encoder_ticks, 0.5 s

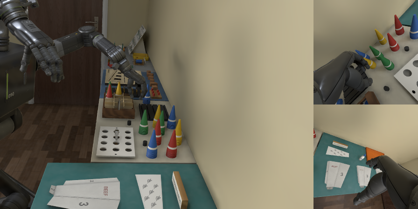R joints 143 63 -82 104 -86 108 -131, 401 -321 435, 0 0 -100, 99 -15 0, 96, tips 15 -12 123, 21 106 124, 4 106 125, -13 107 122, -28 104 102. L joints 130 61 -122 112 69 -59 61, 535 298 166, 5 2 -100, -100 -7 -5, 26, tips 15 -26 125, 24 -67 125, 6 -68 126, -10 -41 66, -22 -39 60. Torso joints 213. Base. Camera 819 -1018 680, -12 92 -38, 98 17 10
3674,2760,1118,3233,1074,3280,556,96,15,-12,123,21,106,124,4,106,125,-13,107,122,-28,104,102,3527,2747,662,3322,2828,1372,2740,26,15,-26,125,24,-67,125,6,-68,126,-10,-41,66,-22,-39,60,213,0,0,2048

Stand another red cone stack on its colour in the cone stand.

3673,2760,1118,3233,1074,3279,556,96,15,-12,123,21,106,124,4,106,125,-13,107,122,-28,104,102,3435,2507,698,3096,2883,1436,2749,27,15,-26,125,24,-67,125,6,-68,126,-10,-41,65,-21,-39,59,213,0,0,2048
